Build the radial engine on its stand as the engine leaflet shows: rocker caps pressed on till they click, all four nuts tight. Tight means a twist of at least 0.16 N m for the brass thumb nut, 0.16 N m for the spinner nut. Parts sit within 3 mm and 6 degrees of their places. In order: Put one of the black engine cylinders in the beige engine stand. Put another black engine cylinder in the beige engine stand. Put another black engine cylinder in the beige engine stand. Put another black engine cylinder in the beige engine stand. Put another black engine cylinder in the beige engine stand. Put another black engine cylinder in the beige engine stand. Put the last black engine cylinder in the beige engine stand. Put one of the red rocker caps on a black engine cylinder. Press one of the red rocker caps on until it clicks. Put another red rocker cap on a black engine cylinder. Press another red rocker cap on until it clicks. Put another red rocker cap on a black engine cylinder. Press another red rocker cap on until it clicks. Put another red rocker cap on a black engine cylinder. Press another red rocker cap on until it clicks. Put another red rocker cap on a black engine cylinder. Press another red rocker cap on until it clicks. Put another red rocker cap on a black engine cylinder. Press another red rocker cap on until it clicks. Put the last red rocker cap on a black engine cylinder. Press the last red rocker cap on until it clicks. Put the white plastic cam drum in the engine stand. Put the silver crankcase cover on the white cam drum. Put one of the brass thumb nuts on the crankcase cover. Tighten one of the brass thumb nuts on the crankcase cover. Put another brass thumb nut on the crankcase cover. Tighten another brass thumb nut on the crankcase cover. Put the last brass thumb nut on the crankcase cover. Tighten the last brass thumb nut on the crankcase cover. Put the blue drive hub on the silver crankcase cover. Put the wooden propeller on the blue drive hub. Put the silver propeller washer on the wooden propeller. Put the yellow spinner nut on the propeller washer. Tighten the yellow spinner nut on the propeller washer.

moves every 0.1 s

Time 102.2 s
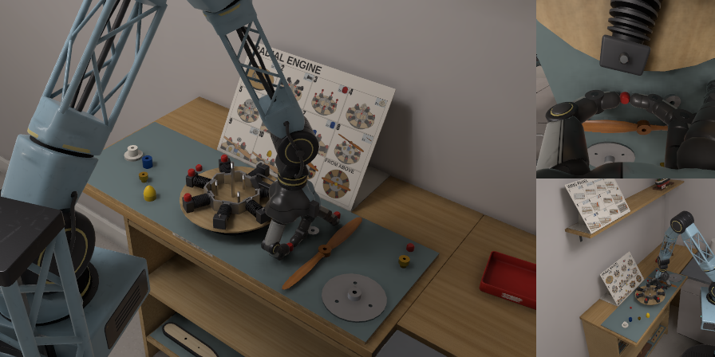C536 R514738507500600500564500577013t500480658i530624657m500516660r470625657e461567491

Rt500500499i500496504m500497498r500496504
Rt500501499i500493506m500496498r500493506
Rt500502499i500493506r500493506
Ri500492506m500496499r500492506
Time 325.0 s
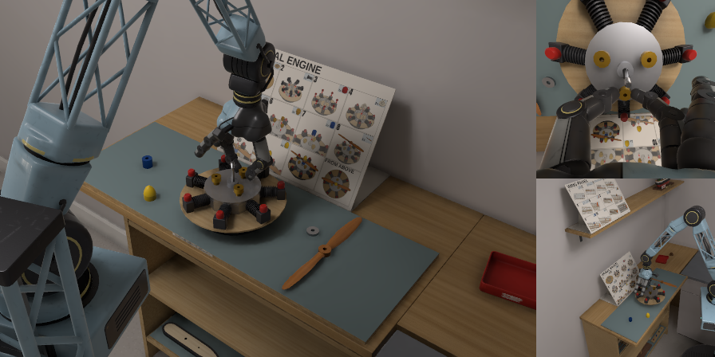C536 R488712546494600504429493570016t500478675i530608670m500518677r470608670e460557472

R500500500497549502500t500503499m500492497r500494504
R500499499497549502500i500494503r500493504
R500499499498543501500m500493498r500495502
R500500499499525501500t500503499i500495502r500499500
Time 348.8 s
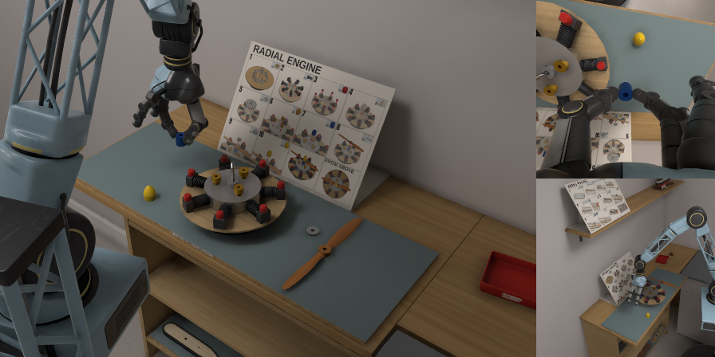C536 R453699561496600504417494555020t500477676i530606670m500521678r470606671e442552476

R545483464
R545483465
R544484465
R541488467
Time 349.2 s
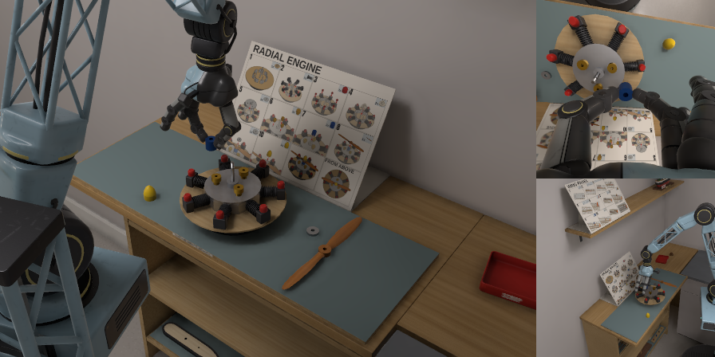C536 R472692546496600504417494556020t500477676i530606670m500521678r470606671e442548463

R537492470499500500500
R526501479
R516507488
R507507495
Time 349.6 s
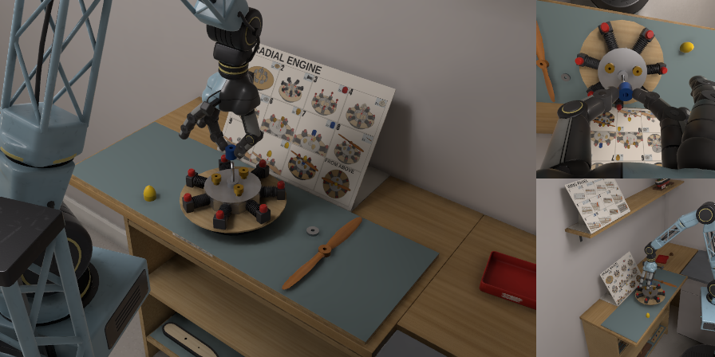C536 R482693538495600503417494555020t500477676i530606670m500521678r470606671e444548459

hold
hold
R499500500
hold
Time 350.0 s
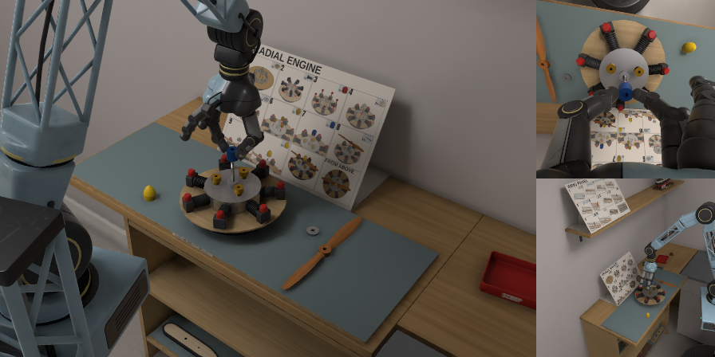C536 R482693538496600503417495556020t500477676i530606670m500521678r470606671e444548459

R499502500500500499500
R499504500499500498500
R499504500
R500504500
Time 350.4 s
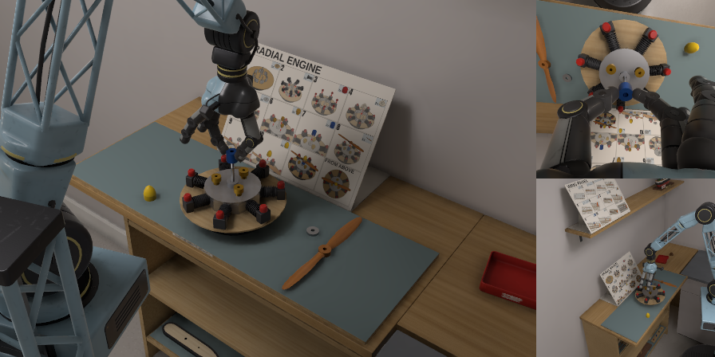C536 R482694538497600502417497556020t500477676i530606670m500521678r470606671e444548460

R500505500
R500508500
R500515500
R500521500
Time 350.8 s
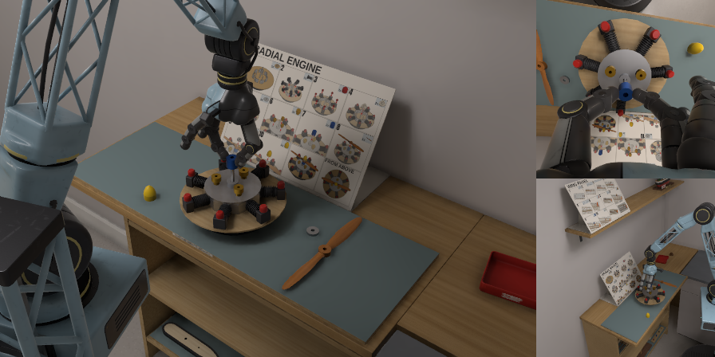C536 R482699538497600502417497556020t500477676i530606670m500521678r470606671e447549462

R500524500
R500524500
R500517500
R499509500
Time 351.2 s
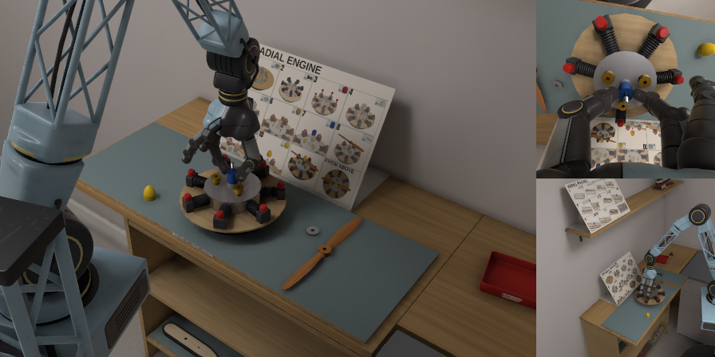C536 R482708538497600502417497556020t500477676i530606670m500521678r470606671e452552467

R500503500
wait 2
Rt500502499m500497499
R499499500t500499500m500499500
Rm500501500
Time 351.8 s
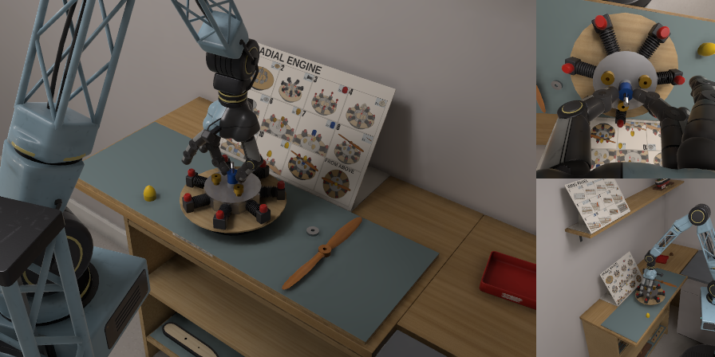C536 R482708538497600502417497556021t500477676i530606670m500521678r470606671e452552467

R500499500t500499500
R500498500t500499500m500501500
R500496500t500499500m500501500
R500487500t500495500i500501499m500505500r500501499
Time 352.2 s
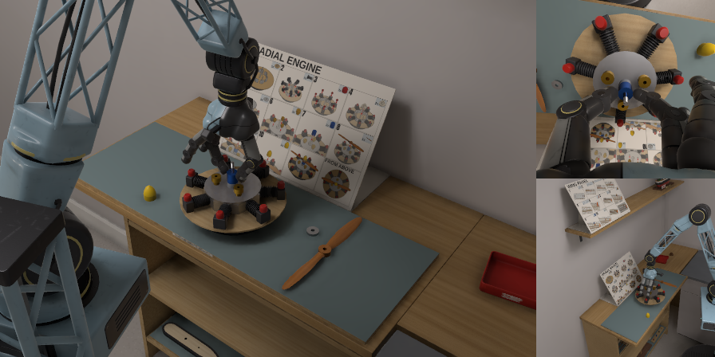C536 R482707538497600502417497556024t500475676i530606670m500522678r470606671e451552467

R500478500t500494500i500509494m500506500r500510494
R500472500499500498500i500514491r500514490
R500474499498500497500i500514491r500513490
R500484500i500509493r500505495
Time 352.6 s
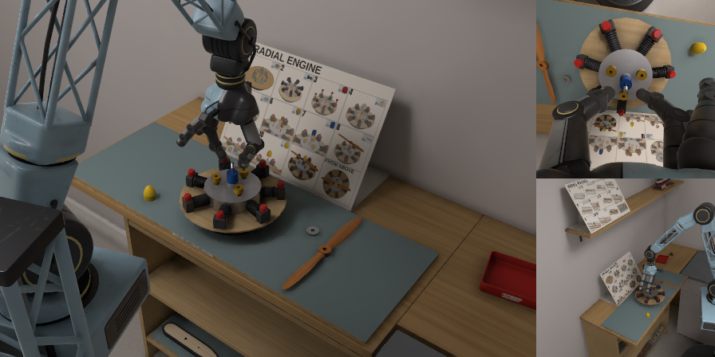C536 R482697538500600501417499556035t500470676i530620661m500528678r470616664e445549462

Ri500504496r500505495
Ri500503497
hold
Rt500499500m500501500
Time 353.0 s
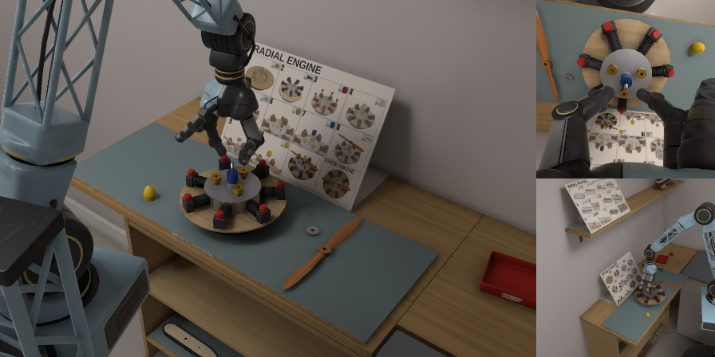C536 R482696538500600501417500556035t500470676i530620661m500528678r470616664e444548461

Rt500491503m500509503
Rt500471506m500529505
Rt500451503i500505496m500548502
Rt500448497m500549497r500506495
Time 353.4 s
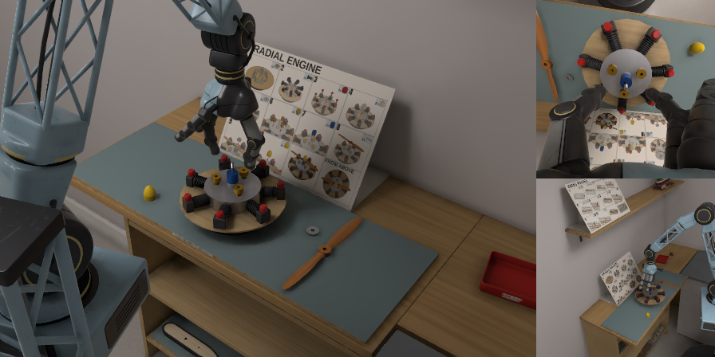C536 R482696538500600500417500556087t500445682i530622660m500556684r470616664e444548461

Rt500464495i500503497m500535495
Rt500482495
Rt500489496m500506498r500505496
Rr500505496
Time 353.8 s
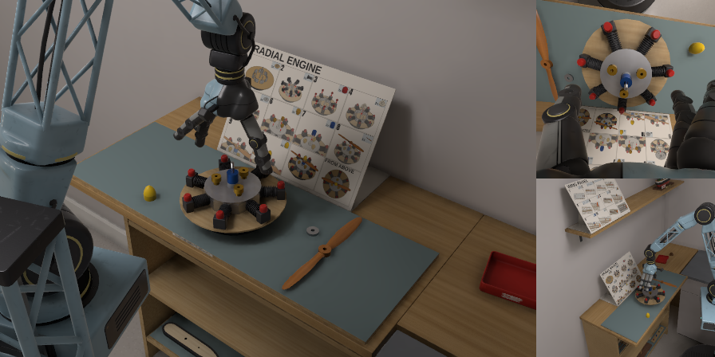C536 R482696538500600500417500556152t500411677i530625657m500590679r470619662e444548461

R500499500500501500500t500498498m500499499r500505495
R504495497500508500500t500505500m500495500
R509492494500516500500t500509500m500492500
R515494490500527500500t500510500m500490500
